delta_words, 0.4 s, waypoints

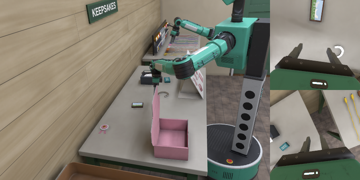R 331 590 2119, -23 96 15, 53 -1 85, 34. L 93 741 1380, -8 100 1, 13 0 99, 88. Base. Camera 861, -4 46 89, 100 8 0

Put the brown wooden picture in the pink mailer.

R right 0 L left 139 down 44 away 8 tipnear 1 ccw 2 tipright 4 B500500500
